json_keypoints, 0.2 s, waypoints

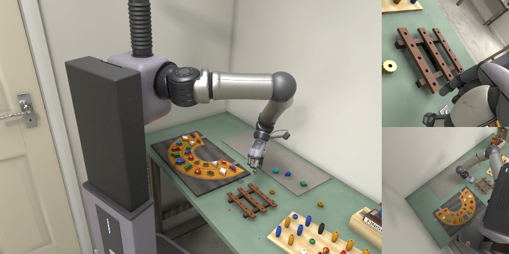R 323 -319 825, 0 -10 -99, -100 -2 0, 17, tips 12 18 104, 13 60 105, 5 36 62, -8 34 55. Base. Camera -570 -684 1527, 69 54 -49, 62 -78 1
{"arm": {"points": [323.7, -306.9, 944.0, 342.1, -318.7, 824.6, 304.6, -319.4, 824.8], "thumb": [12.4, 18.3, 104.4], "index": [12.8, 60.3, 105.4], "middle": [5.1, 36.4, 62.2], "ring": [-8.4, 34.0, 55.4]}, "base": [0.0, 0.0, 0.000]}

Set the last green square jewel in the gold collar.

{"arm": {"points": [365.1, -387.6, 943.5, 384.5, -387.0, 823.7, 350.2, -400.9, 823.8], "thumb": [12.3, 18.4, 104.4], "index": [12.9, 59.9, 105.4], "middle": [4.7, 36.7, 61.5], "ring": [-8.4, 33.9, 54.7]}, "base": [-0.1, 0.1, 0.000]}
